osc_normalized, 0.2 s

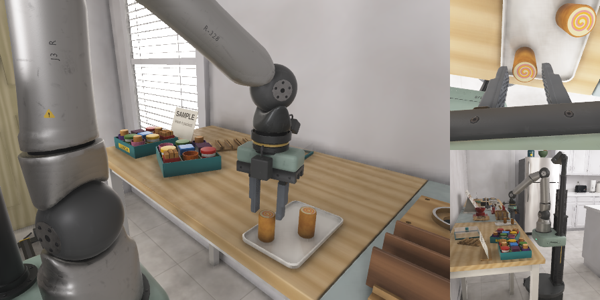R 325 -122 70, 0 0 -100, 27 -96 0, 40. Base. Camera -39 -409 339, 63 71 -31, 74 -67 -1

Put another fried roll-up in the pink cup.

[0.000, 0.000, -0.053, 0.000, 0.000, 0.000, 0.27, 0.000, 0.000, 0.000]
